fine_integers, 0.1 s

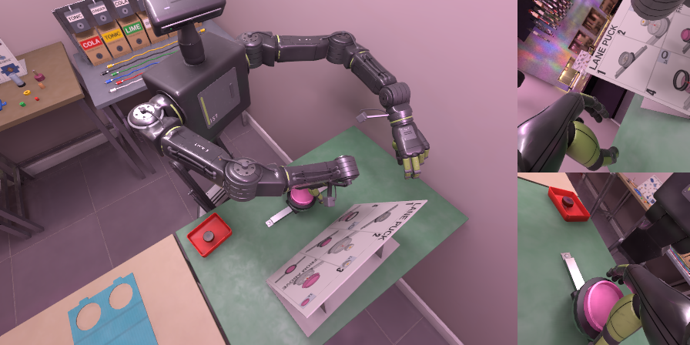R 442 -9 67, 1 0 -100, -95 -32 -1, 96, tips 15 -20 119, 21 114 120, 4 114 121, -12 115 117, -29 112 97. L 668 198 197, 40 -1 -92, -62 73 -28, 50, tips 15 -14 124, 24 -78 125, 6 -79 126, -10 -40 66, -21 -39 59. Base. Camera 627 -401 870, -38 39 -83, 78 63 -6
44184,-872,6725,-25507,18285,-143,9600,1513,-2007,11853,2085,11411,11955,369,11423,12093,-1231,11458,11732,-2856,11194,9687,66786,19780,19670,-10058,25666,-2258,4953,1521,-1425,12385,2371,-7849,12485,637,-7908,12554,-970,-4023,6592,-2128,-3939,5908,0,0,0

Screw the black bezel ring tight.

44129,-818,6715,-25440,18405,-139,9600,1513,-907,12453,2085,10211,12555,369,10223,12593,-1231,10258,12132,-2756,10194,10387,66788,19782,19668,-10056,25667,-2258,4952,1526,-1428,12386,2369,-7868,12487,634,-7902,12558,-971,-4026,6607,-2109,-3940,5910,16,3,0
